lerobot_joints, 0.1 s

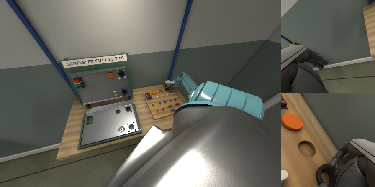R joints -1 49 33 47 71 -53 -52, 305 -710 19, 0 0 -100, 98 -22 0, 23, tips 16 20 106, 17 73 108, 6 43 72. L joints 11 65 -5 144 49 -88 49, 362 302 254, 0 0 -100, -100 0 0, 96, tips 15 12 123, 21 -106 124, 4 -106 125. Torso joints 435. Base. Head -50 46. Camera 84 -61 633, 45 -53 -72, -76 -65 0
{"right_j1.pos": -0.6, "right_j2.pos": 48.6, "right_j3.pos": 33.2, "right_j4.pos": 47.0, "right_j5.pos": 70.7, "right_j6.pos": -52.9, "right_j7.pos": -51.8, "right_grip.pos": 24, "right_thumb_x.pos": 16.3, "right_thumb_y.pos": 20.0, "right_thumb_z.pos": 106.3, "right_index_x.pos": 16.5, "right_index_y.pos": 73.0, "right_index_z.pos": 107.5, "right_middle_x.pos": 6.1, "right_middle_y.pos": 43.4, "right_middle_z.pos": 72.1, "left_j1.pos": 10.8, "left_j2.pos": 65.4, "left_j3.pos": -5.1, "left_j4.pos": 143.9, "left_j5.pos": 48.7, "left_j6.pos": -88.3, "left_j7.pos": 49.2, "left_grip.pos": 100, "left_thumb_x.pos": 15.2, "left_thumb_y.pos": 12.0, "left_thumb_z.pos": 123.1, "left_index_x.pos": 21.2, "left_index_y.pos": -105.7, "left_index_z.pos": 124.2, "left_middle_x.pos": 4.1, "left_middle_y.pos": -106.2, "left_middle_z.pos": 125.3, "t1.pos": 435.3, "forward.pos": 0.0, "left.pos": 0.0, "turn_left.pos": 0.0, "pan.pos": -49.8, "tilt.pos": 46.0}

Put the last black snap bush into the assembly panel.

{"right_j1.pos": -0.7, "right_j2.pos": 48.6, "right_j3.pos": 33.2, "right_j4.pos": 47.1, "right_j5.pos": 70.7, "right_j6.pos": -53.0, "right_j7.pos": -51.7, "right_grip.pos": 8, "right_thumb_x.pos": 16.4, "right_thumb_y.pos": 23.1, "right_thumb_z.pos": 105.8, "right_index_x.pos": 16.7, "right_index_y.pos": 69.7, "right_index_z.pos": 106.9, "right_middle_x.pos": 6.1, "right_middle_y.pos": 43.4, "right_middle_z.pos": 70.2, "left_j1.pos": 10.8, "left_j2.pos": 65.3, "left_j3.pos": -5.1, "left_j4.pos": 143.9, "left_j5.pos": 48.7, "left_j6.pos": -88.3, "left_j7.pos": 49.2, "left_grip.pos": 100, "left_thumb_x.pos": 15.1, "left_thumb_y.pos": 12.0, "left_thumb_z.pos": 123.1, "left_index_x.pos": 21.2, "left_index_y.pos": -105.7, "left_index_z.pos": 124.2, "left_middle_x.pos": 4.1, "left_middle_y.pos": -106.2, "left_middle_z.pos": 125.3, "t1.pos": 435.3, "forward.pos": 0.1, "left.pos": 0.0, "turn_left.pos": 0.0, "pan.pos": -49.8, "tilt.pos": 46.0}
